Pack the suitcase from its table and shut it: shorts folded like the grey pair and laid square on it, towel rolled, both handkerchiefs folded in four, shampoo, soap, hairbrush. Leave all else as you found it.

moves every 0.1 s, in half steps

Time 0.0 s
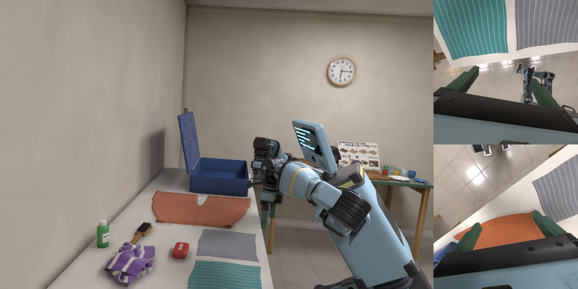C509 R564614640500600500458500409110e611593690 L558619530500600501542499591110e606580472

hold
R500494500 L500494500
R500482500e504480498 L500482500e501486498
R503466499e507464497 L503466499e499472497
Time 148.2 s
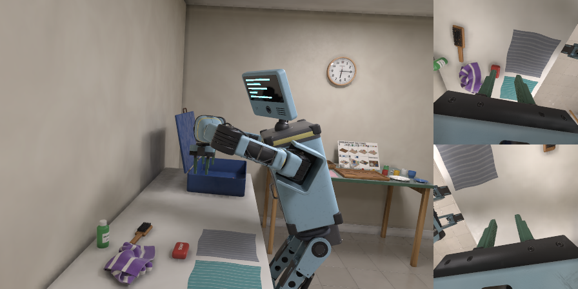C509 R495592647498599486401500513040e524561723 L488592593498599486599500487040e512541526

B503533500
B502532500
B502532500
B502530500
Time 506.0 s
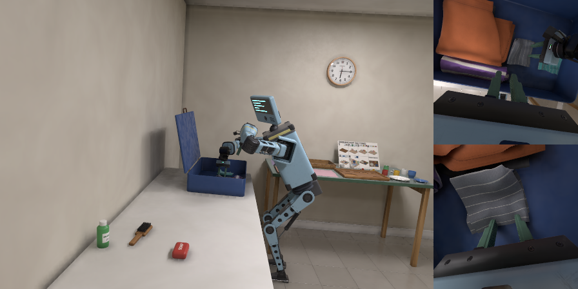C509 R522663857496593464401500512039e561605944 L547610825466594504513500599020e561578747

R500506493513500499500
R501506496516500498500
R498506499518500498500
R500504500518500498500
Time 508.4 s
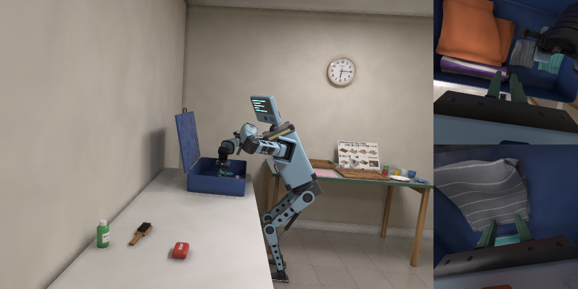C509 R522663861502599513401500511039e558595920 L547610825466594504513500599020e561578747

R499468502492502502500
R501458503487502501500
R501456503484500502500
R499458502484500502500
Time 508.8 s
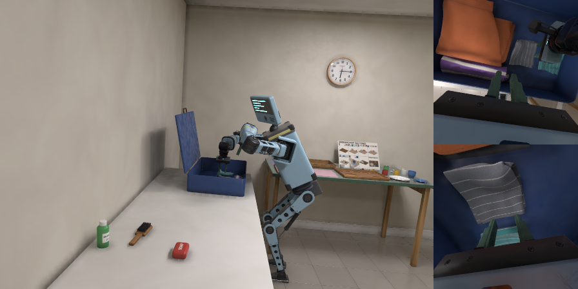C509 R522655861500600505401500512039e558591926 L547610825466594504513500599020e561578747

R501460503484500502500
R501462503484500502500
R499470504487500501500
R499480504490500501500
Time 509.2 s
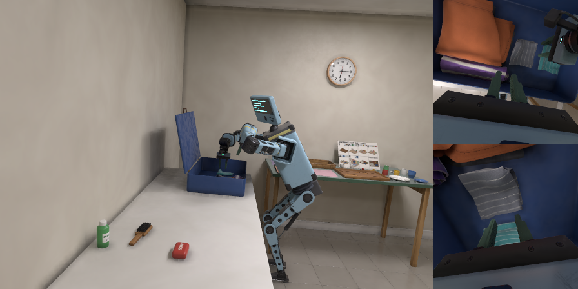C509 R522647862499600493401500512039e558588934 L547610825466594504513500599020e561578747

R501488503
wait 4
R500502500
hold
R500502500
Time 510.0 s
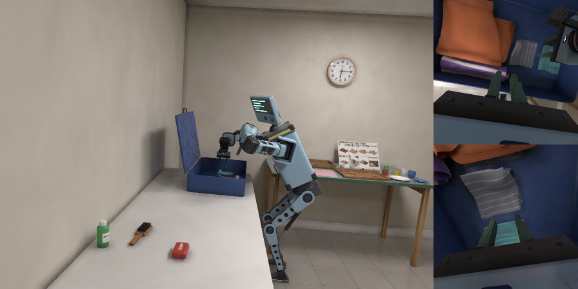C509 R522646862499600492401500512039e559588935 L547610825466594504513500599020e561578747

hold
hold
hold
R500492500500500500540 L496498499497506501540
R500484500500500500540 L490496501495514504540
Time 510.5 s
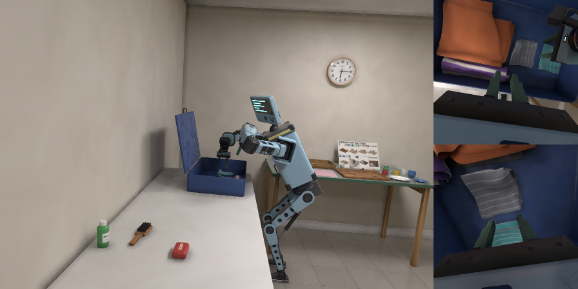C509 R523645862499600492401500512047e559588935 L547610825466594504514501599022e561578748

R501476503503500499540 L486494503492524504540
R503470507506500499529 L483494503489530505540
R502466508 L482494502487532506534
R502468511503500499500 L482494502487532506500
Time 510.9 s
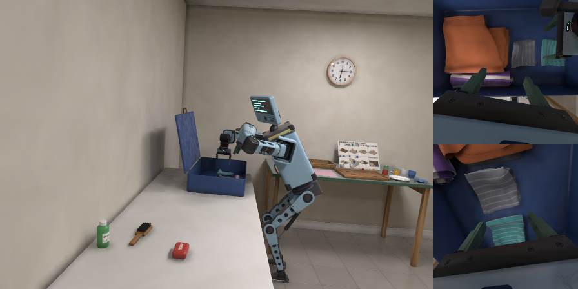C509 R523638864499600494401500512090e559584935 L543608825463593504537511592085e561578748

R503470514503500499500 L482494502488532504500
R503470514504500501500 L482494502488534504500
R503472514506500499500 L482496502488534507500
R504474515 L481496504488532507500
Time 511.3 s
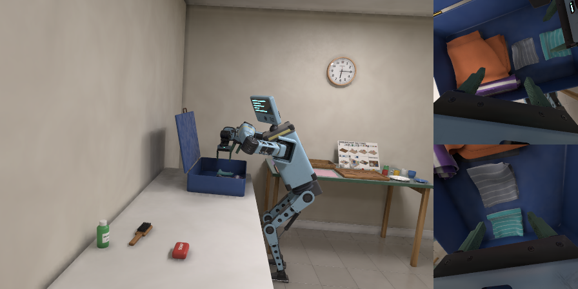C509 R524632867500600498401500512090e560580936 L539607826460592505558521578085e560579749

R503474517503502499500 L481496504487532506500
R504478519503502499500 L481498504487532506500e501496498
R505480521503500499500 L482500502488532507500
R507480519503500499500 L482498502487532506500
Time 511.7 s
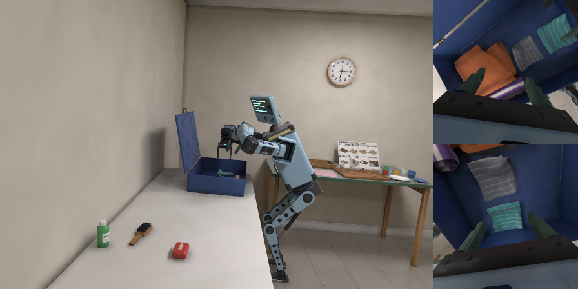C509 R524628871500600499401500513090e560577939 L535607827458591506573530562085e560579749

R507480522 L483500503485532504500
R508484527 L482502505485530504500
R510484531500498500500 L482502505487530506500
R513482535 L482502505486532507500
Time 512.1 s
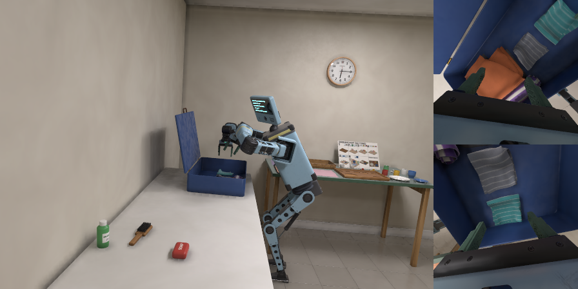C509 R527623877500600500401500512090e562575945 L530607828456589506585539536085e559579750

R514482536 L482504505484532506500
R515484539 L484504506484530506500
R517488540 L484504506484530506500
R517488543e518488541 L483504508484532506500
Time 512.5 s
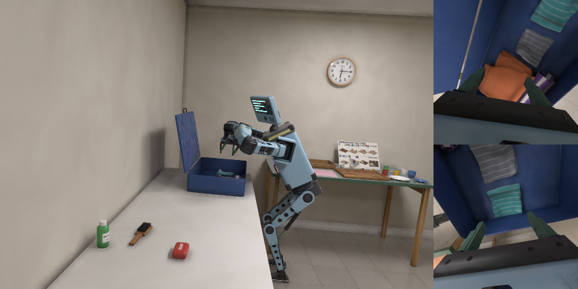C509 R530620886500600500401500512090e565574953 L527608829453588506588546510085e558580751

R517488543 L483504508485532504500
R517488543501498498500 L483504508487530506500
R517490543 L481504507487530506500
R517492543 L481504507484530506500
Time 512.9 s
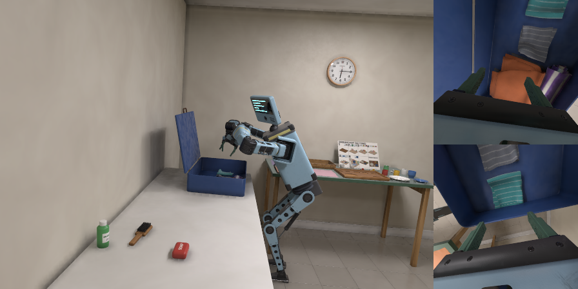C509 R534618895500600500401500511090e569572962 L523609831451587507585549483085e558580752

R517494540500500500500 L482504509483530508500e498496503
R517492540 L482504509483530508500e497494505
R517492543500498500500 L482502509483530508500e496498507
R517494543 L482504512483530508500e493500510
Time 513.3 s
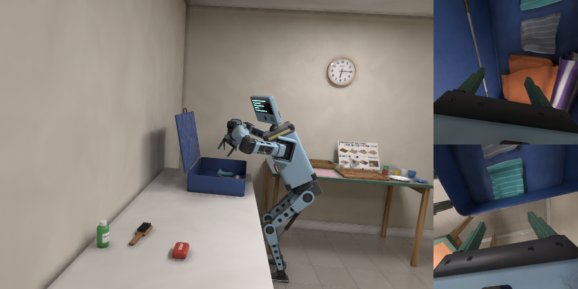C509 R538616905500600500401500510090e574572970 L519609833448585507576550458085e557580753

R517496543 L481506514483530508500e493500510
R517494543 L479504513483528508500e494498508
R520496542 L479504513483528508500e494498508
R520496542 L480504515483528508500e492500512
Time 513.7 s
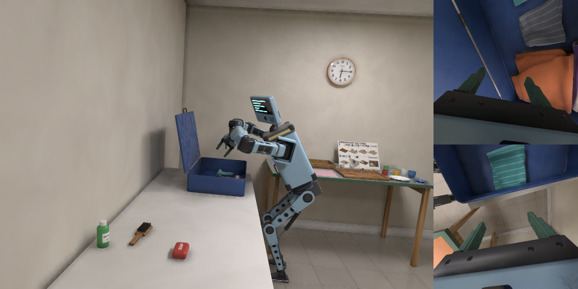C509 R542615914500600500401500510090e580573978 L514610836445583508561547436085e555579755

R514496536500498500500 L484502513487524506500e496498507
R509498526 L489502509491516503500
R506500513 L495502504493508503500
hold
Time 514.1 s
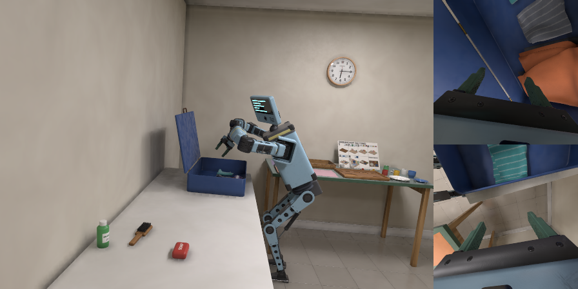C509 R544615919500600500400500509090e584573983 L512611838443582508552543427085e554579757

hold
R500500500
hold
B500501500
B500502500
B500503500
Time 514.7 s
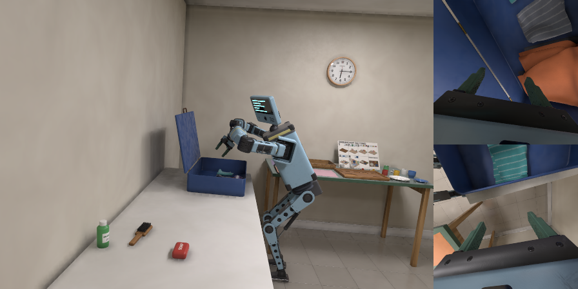C509 R544615918500600500400500509090e584573983 L512611837443582508553544427085e554579757

B500504500
B500505500
B500507500
B501508500
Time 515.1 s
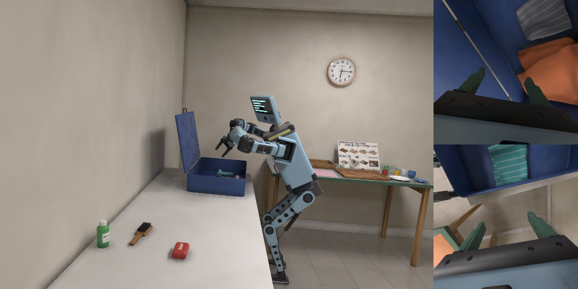C509 R543615916500600500400500509090e584573980 L512611835443582508553544427085e554579754

B501509500
B500510500
B500511500
B501512500
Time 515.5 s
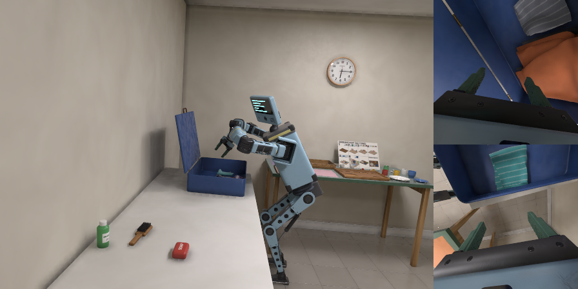C509 R543615911500600500400500509090e583573976 L511611830443582508553544427085e553579750

B501513500
B501514499
B500515499
B500517500
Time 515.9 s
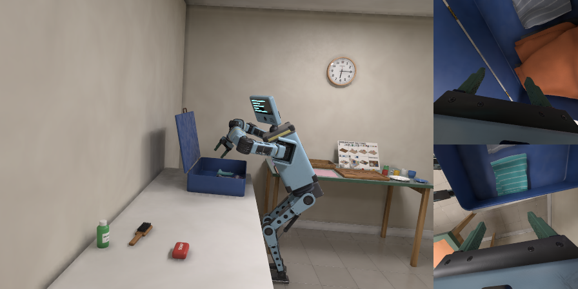C509 R541615905500600500400500510090e582573970 L510611824443582508552544427085e552579744

B501518500
B501519500
B501520500
B501520500
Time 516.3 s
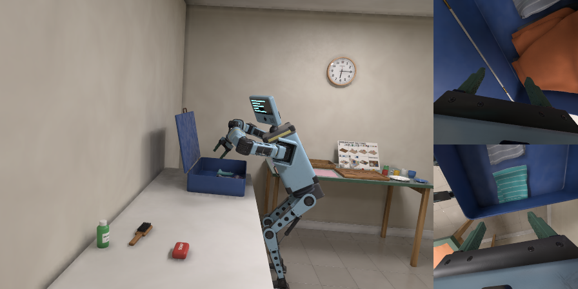C509 R540615897500600500400500509090e581573962 L508611815443582508552544427085e550579736

B501521499
B501523499
B501524500
B501525500
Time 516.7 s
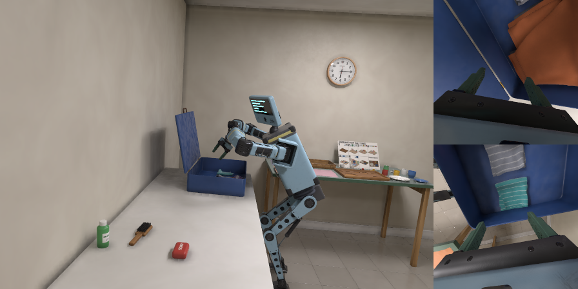C509 R538615887500600500400500510090e579573952 L507611806443582508552544427085e548579727

B501526500
B501527500
B501528500
B501528499
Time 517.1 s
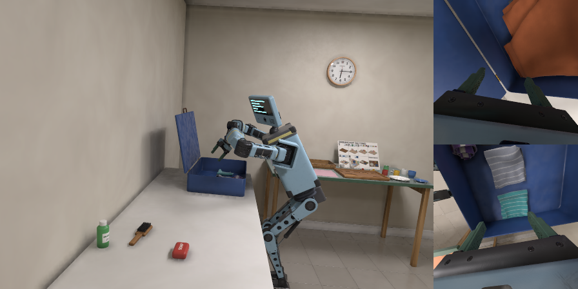C509 R536615875500600500400500510090e577573941 L505611794443582508552544427085e546579715

B501529499
B502530500
B502531500
B501532500
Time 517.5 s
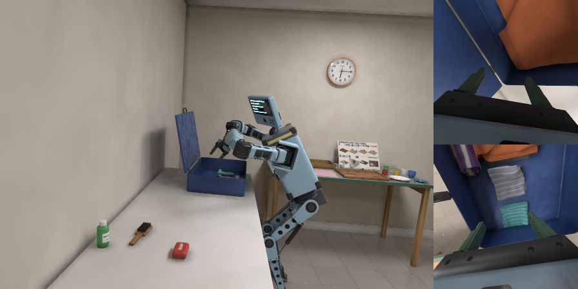C509 R534615862500600500400500510090e575573928 L502611781443582508552544427085e544579702

B501533499
B501533499
B502533499
B502534500
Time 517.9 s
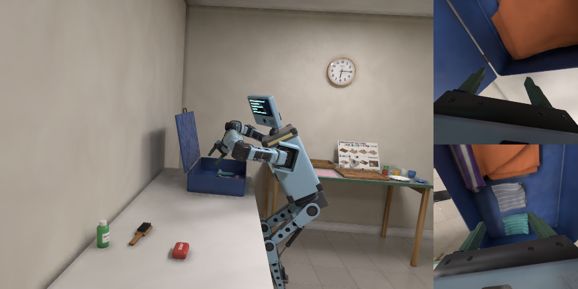C509 R531615848500600500401500510090e573573914 L500611767443582508552544427085e541579688

B502535500
B501536500
B501537499
B501537499
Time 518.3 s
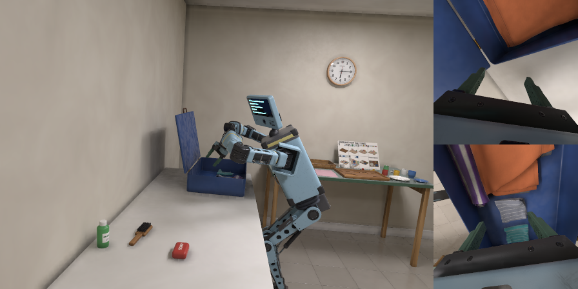C509 R529615832500600500401500510090e570573898 L497611751443582508552544427085e538579673

B502537500
B502538500
B502538499
B502539499
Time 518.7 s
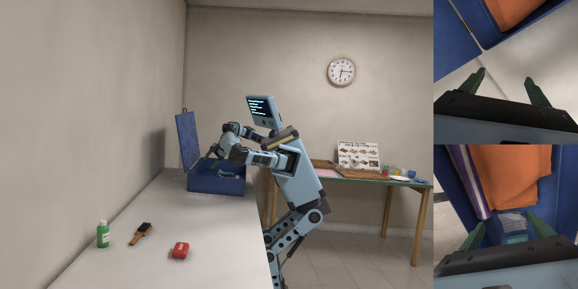C509 R526615816500600500401500510090e567573882 L493611735443582509552544426085e535579657

B502539500
B501539500
B501540499
B502540499
